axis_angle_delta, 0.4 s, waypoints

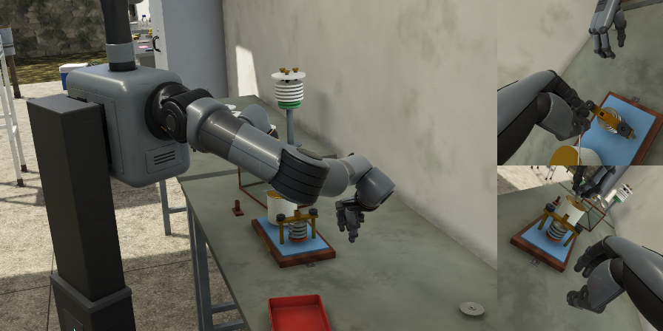R 482 -317 132, 6 14 -99, 51 85 15, 34, tips 17 21 123, 26 72 124, 6 72 124, -13 40 67. L 493 -93 203, 0 0 -100, -62 78 0, 4, tips 17 -33 123, 24 -50 124, 6 -57 125, -13 -48 121. Base. Camera -629 -1216 837, 61 71 -34, 74 -67 -6

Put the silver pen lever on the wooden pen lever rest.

right position: 0.0 0.1 0.1; rotation: -1.00 -0.04 -0.02 0.1; gripper: 3.4; thumb: 0.0 0.0 0.0; index: 0.0 0.0 0.0; middle: 0.0 0.0 0.0; ring: 0.0 0.0 0.0
left position: 2.7 15.3 -2.1; rotation: 0.02 1.00 -0.06 0.1; gripper: 0.0; thumb: 0.0 -0.6 -0.2; index: 0.0 0.2 -0.1; middle: 0.0 0.5 -0.2; ring: 0.0 -0.1 0.0
base: 0.0 0.0 0.0
